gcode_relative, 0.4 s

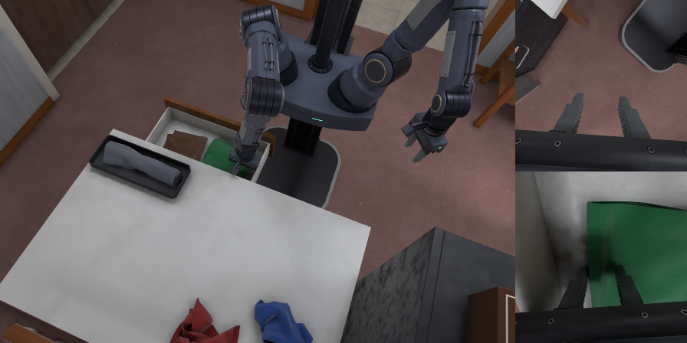R 322 -149 671, 0 -7 -100, 0 -100 7, 36. L 244 365 1023, 0 0 -100, -82 -57 0, 45. Base. Camera 959 98 1940, -45 -13 -88, -36 93 5

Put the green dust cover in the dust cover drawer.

T1 G91 G1 X0.0 Y-4.9 Z0.7 A0.4 B0.0 C0.0 S26.3
